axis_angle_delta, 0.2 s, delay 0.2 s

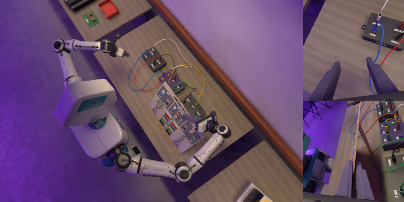R 492 -229 237, -27 79 -55, 86 -7 -51, 7. L 438 383 221, 38 18 -91, 43 -90 0, 60. Base. Camera 207 -388 1459, 14 28 -95, 80 -60 -6

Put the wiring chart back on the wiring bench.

right position: 0.0 0.0 -0.1; rotation: -0.03 1.00 -0.08 0.3; gripper: 6.8
left position: 0.0 0.0 0.0
base: 0.0 0.0 0.0
